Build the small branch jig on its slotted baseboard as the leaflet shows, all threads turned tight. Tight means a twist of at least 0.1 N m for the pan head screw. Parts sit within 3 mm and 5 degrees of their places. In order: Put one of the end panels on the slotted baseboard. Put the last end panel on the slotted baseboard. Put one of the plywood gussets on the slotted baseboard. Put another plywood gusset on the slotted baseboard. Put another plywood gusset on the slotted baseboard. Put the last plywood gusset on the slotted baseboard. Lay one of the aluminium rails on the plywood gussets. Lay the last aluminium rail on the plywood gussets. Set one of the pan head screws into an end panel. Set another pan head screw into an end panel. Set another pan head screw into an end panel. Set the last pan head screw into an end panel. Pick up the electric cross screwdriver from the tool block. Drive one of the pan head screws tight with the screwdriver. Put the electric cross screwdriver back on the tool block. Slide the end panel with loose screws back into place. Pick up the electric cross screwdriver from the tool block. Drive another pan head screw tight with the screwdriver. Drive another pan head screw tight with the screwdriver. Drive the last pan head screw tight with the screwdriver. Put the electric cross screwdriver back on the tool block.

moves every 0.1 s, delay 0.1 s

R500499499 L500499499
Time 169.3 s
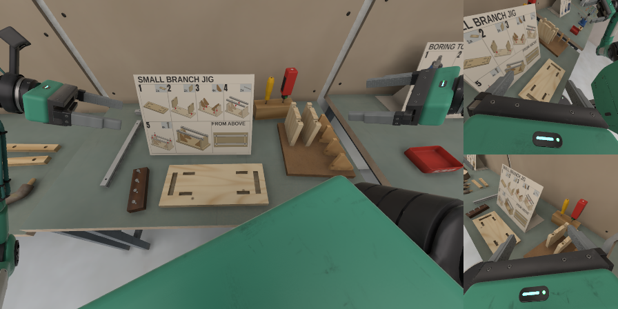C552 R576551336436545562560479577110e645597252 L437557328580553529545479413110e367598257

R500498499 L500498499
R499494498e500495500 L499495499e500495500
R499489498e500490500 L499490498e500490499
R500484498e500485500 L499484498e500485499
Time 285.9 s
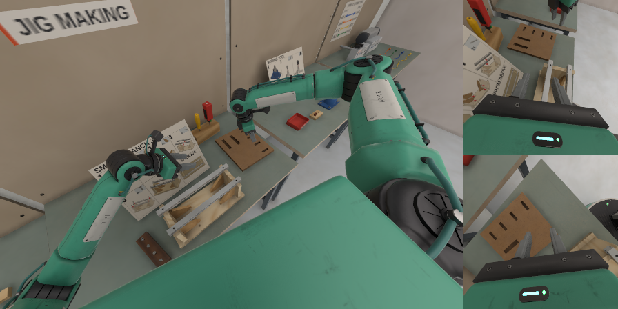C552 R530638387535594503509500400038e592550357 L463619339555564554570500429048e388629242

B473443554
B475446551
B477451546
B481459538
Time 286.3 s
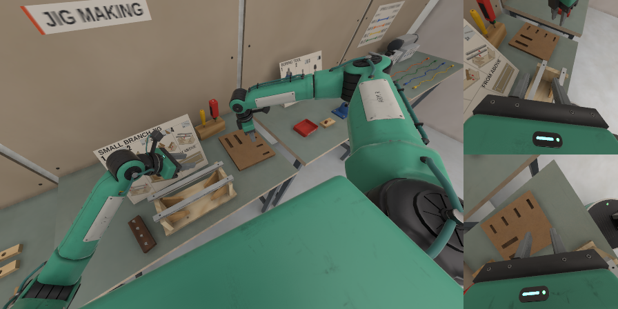C552 R529638387535594503509500400038e591551357 L462620340554564554570500429048e387629242

B485470528
B491482517
hold
hold
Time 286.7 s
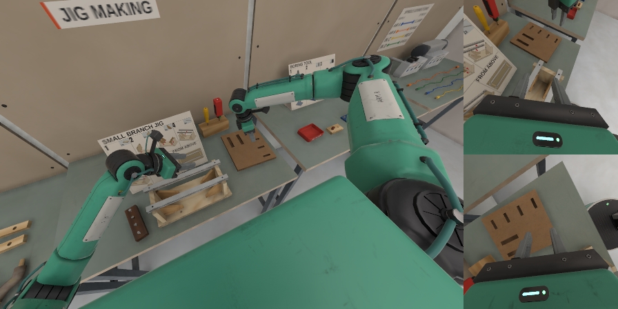C552 R528638387535594503509500400038e589551357 L462620340554564554570500429048e386629242

hold
hold
hold
hold
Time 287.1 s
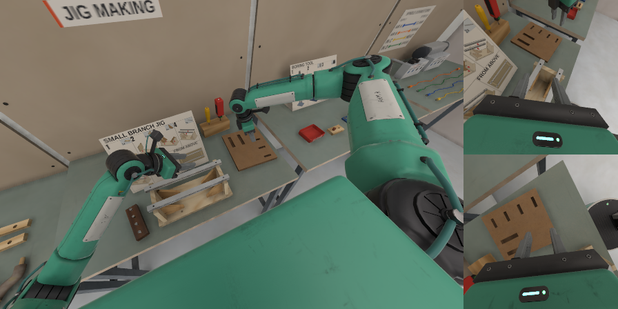C552 R530638387535594503509500400038e592551357 L463620339555564554570500429048e388629242

hold
hold
L481508481494497503495
L463518463487493507490
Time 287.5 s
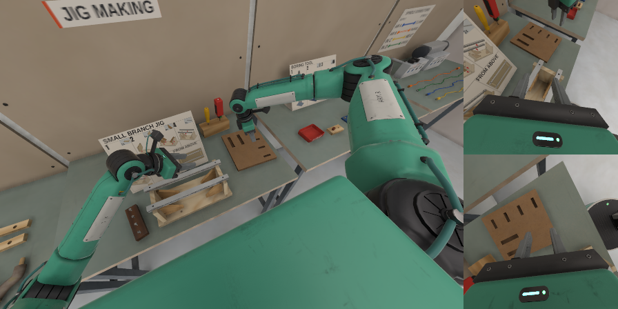C552 R529638387535594503509500400038e591551357 L462620339555564554570500429048e387629242

L454524455483491509500
L455526455482491510495
L455529457481491510500
L455530458481491510495
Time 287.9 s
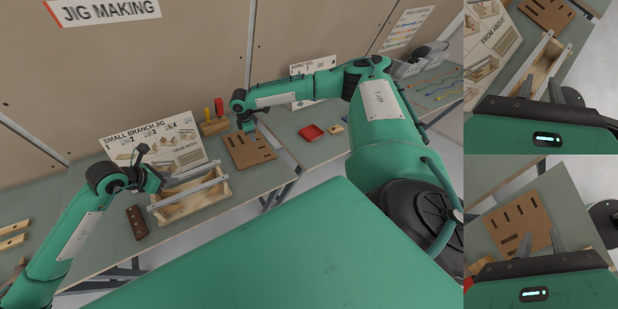C552 R529638387535594503509500400038e591551357 L446629324540580544578494438033e377625230

L454531459481490511500e483488473
L454532459481490512500
L456534461482491512500
L457537464482491512500
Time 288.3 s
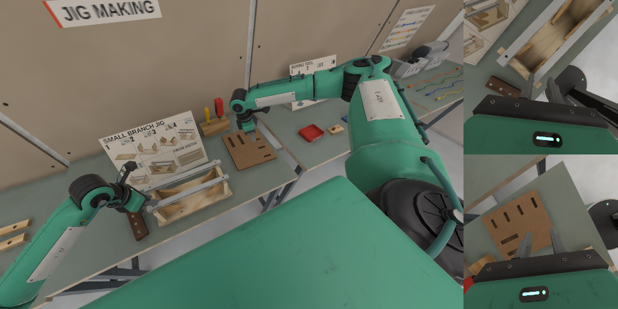C552 R529638387535594503509500400038e591551357 L427642307522595524587492452028e369620218

L459542468483491512500
L464545473486492512500
L474546480492495508500
L484544488497498504500
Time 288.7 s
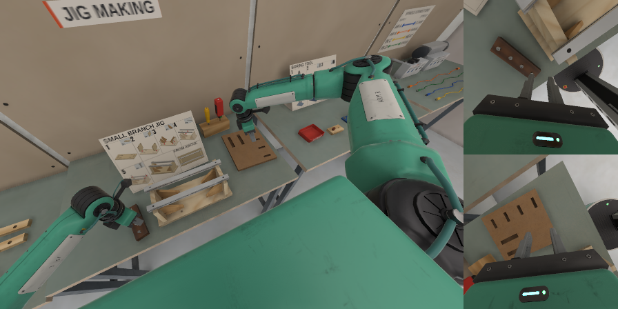C552 R529638387535594503509500400038e591551357 L410660294504600503593498465028e366616210

L492534494
L496524497
L499512498
L500504499
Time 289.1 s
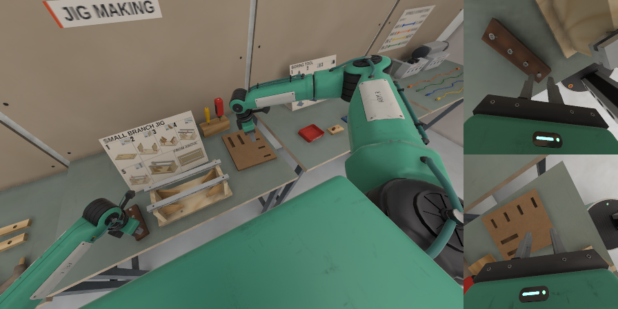C552 R529638387535594503509500400038e591551357 L405675291500600500594500466028e367618205

hold
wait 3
L501499500
L502498500
hold
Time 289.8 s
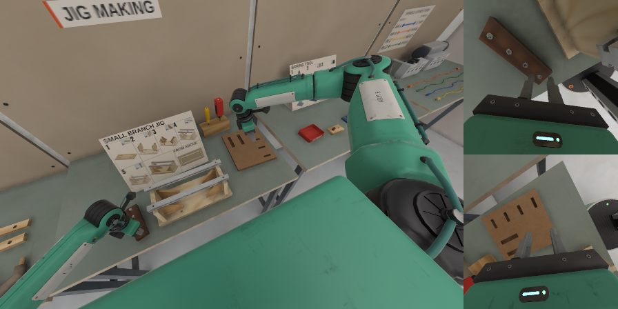C552 R529638387535594503509500400038e591551357 L405676290500600500594500466028e367618205

hold
hold
L498510498
L495519497500500500472
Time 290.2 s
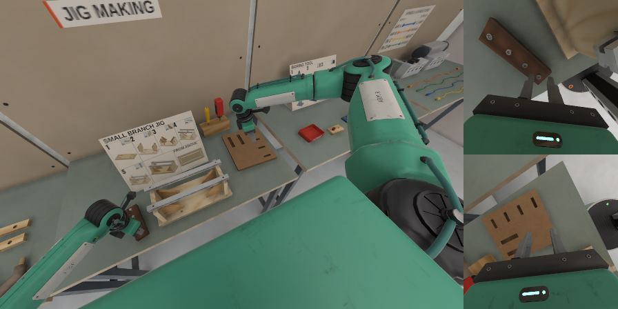C552 R529638387535594503509500400038e591551357 L405676291500600500594500466028e367618205

L496515497
L499505499
hold
hold
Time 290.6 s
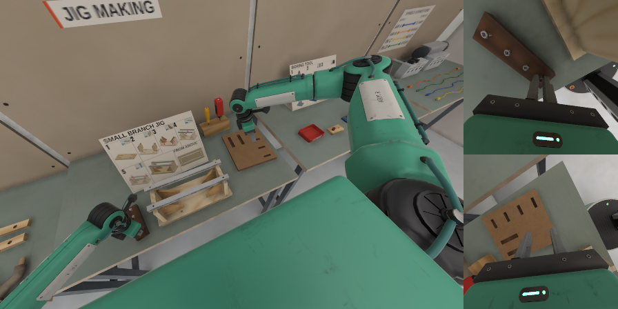C552 R529638387535594503509500400038e591551357 L404681290500600500594500466010e368619204

hold
L501491499
L501480499500501500500
L501466500500509500500e493492505
L503455502500518500500
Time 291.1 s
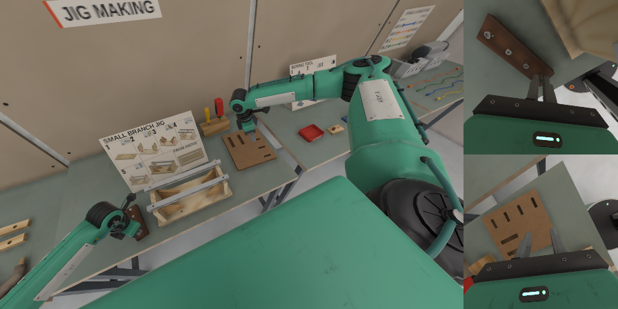C552 R529638387535594503509500400038e591551357 L404677290500600500594500466010e367618204

L506449505500524500500
L510447509500527500500
L515449513500529500500
L519451516499529500500e493485541
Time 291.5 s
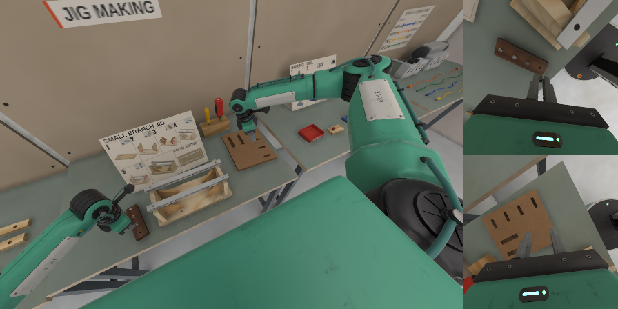C552 R529638387535594503509500400038e591551357 L406657292500600501578500438010e362612211

L526459521499528500500e492478551
L530469525500524500500e493472555
L529490522500515500500e499481545
L523506517e507496530
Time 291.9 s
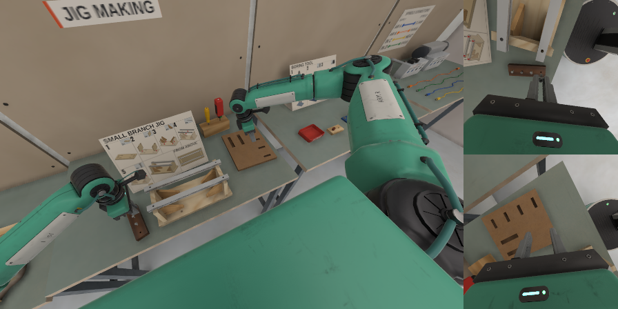C552 R529638387535594503509500400038e591551357 L416640301499600500548500412010e359603230

L514509509500501499500
hold
hold
L499500498
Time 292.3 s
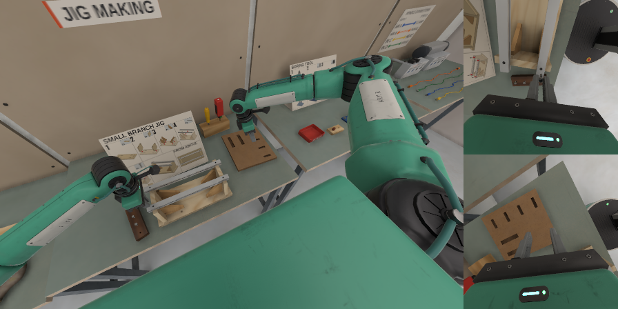C552 R529638387535594503509500400038e591551357 L423643306500600499543499410010e361602238

hold
hold
hold
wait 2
L503505501
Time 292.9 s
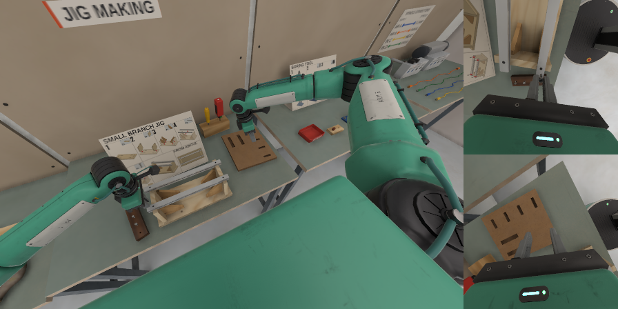C552 R529638387535594503509500400038e591551357 L423643306500600500543500410010e361602238

L506510503
L505511503
L502509501
L501505499
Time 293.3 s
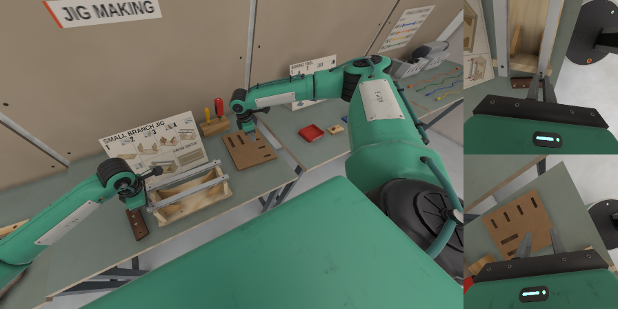C552 R529638387535594503509500400038e591551357 L424646307500600499543500410010e362604239

hold
hold
hold
L500506499
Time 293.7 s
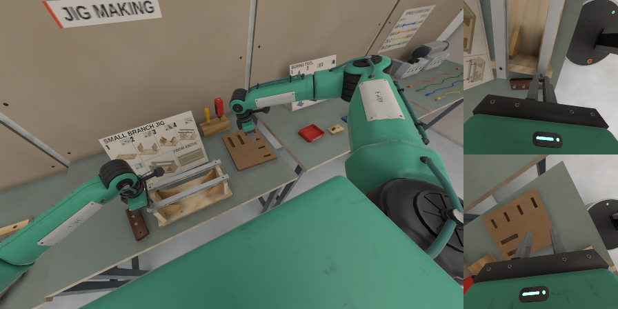C552 R529638387535594503509500400038e591551357 L424648307500600500543500410010e363605238

L500513499500500500516
L500510498
L500503499
hold
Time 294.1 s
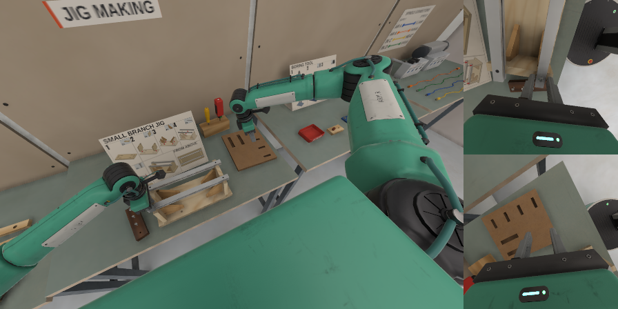C552 R529638387535594503509500400038e591551357 L424651307500600499543499410026e363606238

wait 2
L488490495501508500500
L475483490501516500500
L462495485500522500500
L455514483500525500500
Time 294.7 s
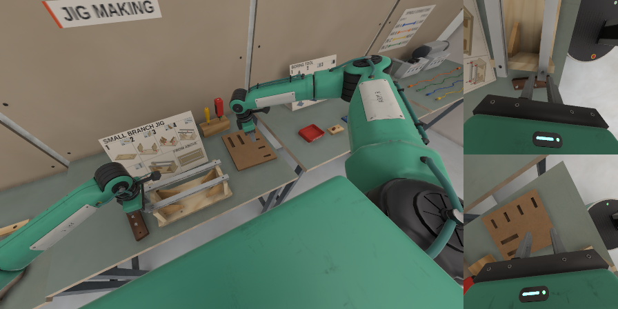C552 R529638387535594503509500400038e591551357 L419648305500600500533500405026e359602234

L457531484500527500500
L464540486500528500500
L476544490500526501500
L485542494501523501500
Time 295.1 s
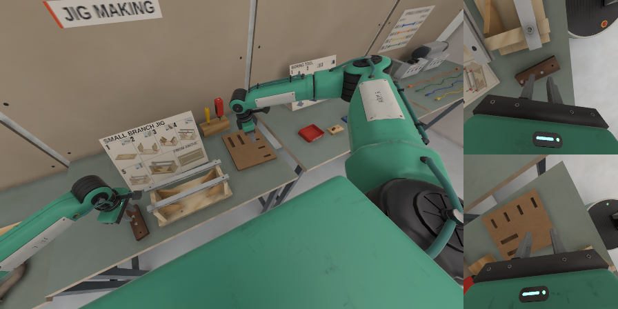C552 R529638387535594503509500400038e592551357 L402659300500600500494500400026e354596221

L493532497501518500500
R501499499 L496522498500512500500
L499511498500506500500
hold
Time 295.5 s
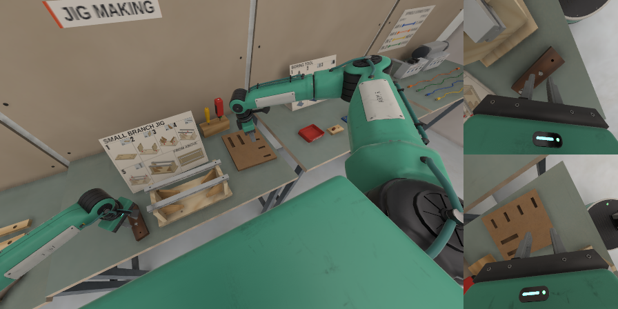C552 R529638387535594503509500400038e592551357 L398674298500600500468500405026e354598218

hold
L501499500
L500501500
L500507501
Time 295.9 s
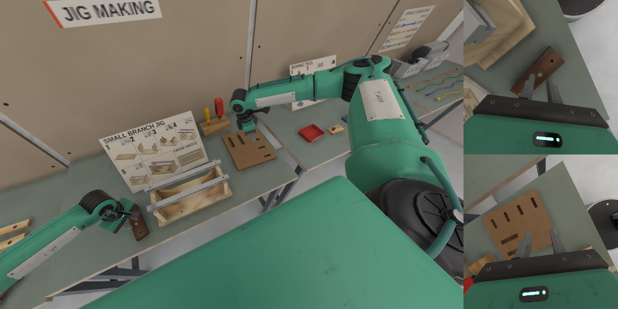C552 R530638387535594503509500400038e592551357 L398675298500600500466500406026e354598218

L500514501
L500516500
L501513499
L501507499
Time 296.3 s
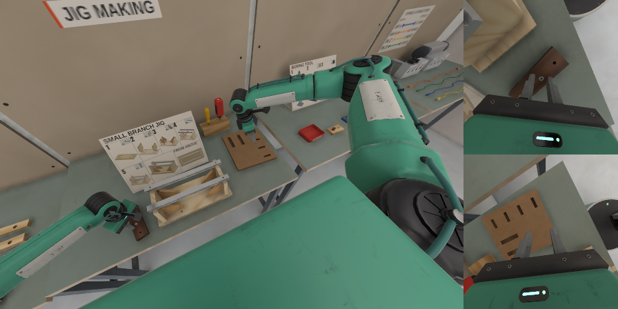C552 R530638387535594503509500400038e592551357 L398680298500600500466500406026e356600218

hold
L500499499
L500499499500500500474
hold
hold
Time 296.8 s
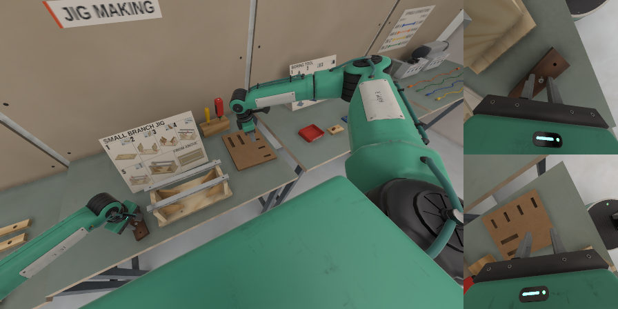C552 R530638387535594503509500400038e592551357 L398682298500600500466500406016e356601219

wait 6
L501499499
hold
hold
hold
L500489499
L501477500500502500500
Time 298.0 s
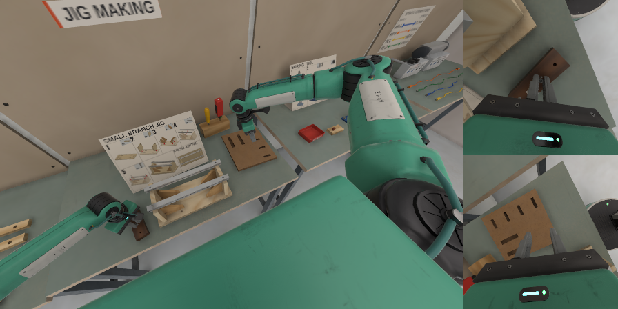C552 R530638387535594503509500400038e592551357 L398681298500600500466500406010e356601219

L502461503500510500500
L505451506500518500500
L509445514500524500500
L512447520500527500500
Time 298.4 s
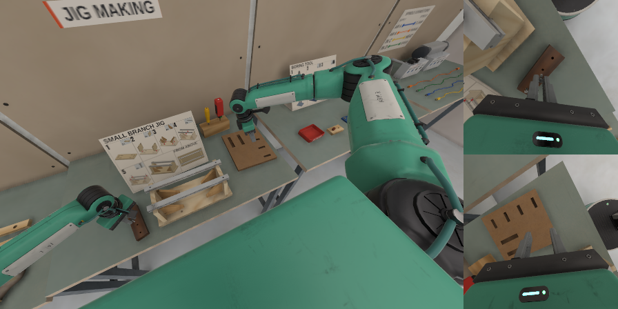C552 R530638387535594503509500400038e592551357 L399667300500600500454500411010e353595220

L516451528500528500500
L520456534500528500500
L524466540499527501500
L526476543500524501500
